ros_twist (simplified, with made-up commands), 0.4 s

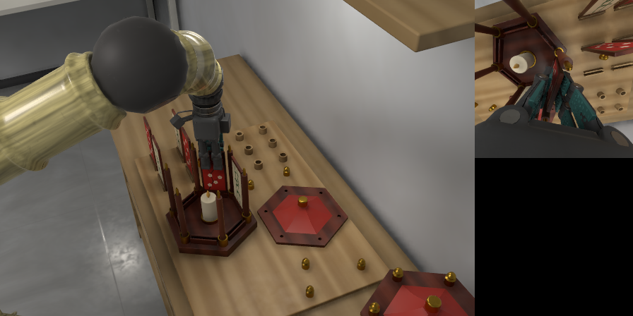R 748 -133 156, 0 0 -100, 69 72 0, 16. Base. Camera 274 -974 974, 41 64 -65, 81 -58 -5

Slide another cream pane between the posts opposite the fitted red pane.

twist: {linear: {x: -0.003, y: 0.005, z: 0.157}, angular: {x: 0.00, y: 0.00, z: -0.03}}
gripper: {position: 0.016}
cmd_vel: {linear: {x: 0.000, y: 0.000}, angular: {z: 0.000}}
